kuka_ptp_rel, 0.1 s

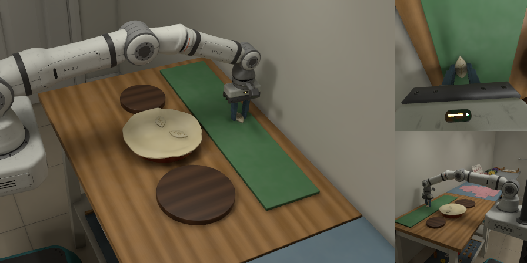R joints -5 78 37 -1 66 93, 808 62 24, -1 -1 -100, -100 -3 1, 28. Torso joints 530. Base. Camera 77 -1245 1125, 32 72 -62, 93 -37 5

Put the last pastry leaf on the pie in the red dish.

PTP_REL {A1 -0.02, A2 -1.80, A3 1.23, A4 0.01, A5 0.54, A6 -0.48}
GRIP(27.0)
